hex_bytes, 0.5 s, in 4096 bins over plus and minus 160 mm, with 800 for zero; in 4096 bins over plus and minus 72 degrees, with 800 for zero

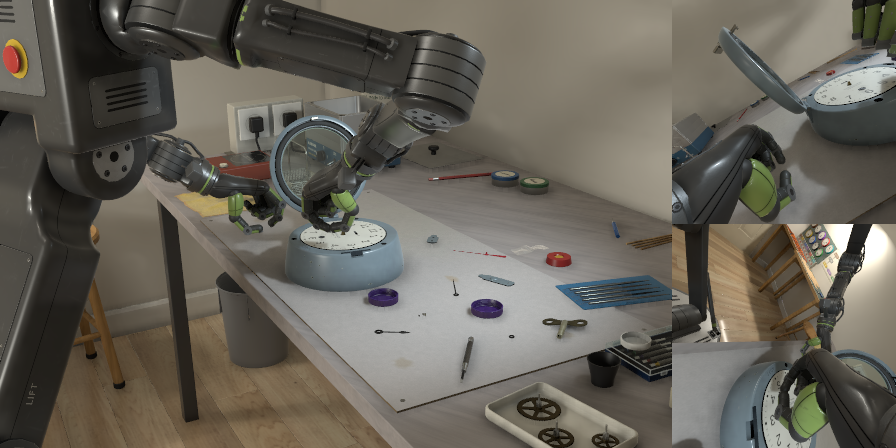R -27 465 1297, 7 96 26, -90 -6 44, 0, tips 17 39 107, 19 51 108, 6 44 68, -10 41 61, -22 40 55. L -151 529 1493, 36 93 -8, -88 31 -37, 3, tips 17 -34 107, 18 -60 107, 6 -43 74, -10 -40 66, -21 -39 59. Base. Camera 554, -1 33 94, 100 4 0

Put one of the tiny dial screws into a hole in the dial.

7D09BA81F7687B35E6FFF800800800800800800800800800800800800800800800800800800800800800F84800800800800800800800800800800800800800800800800800800
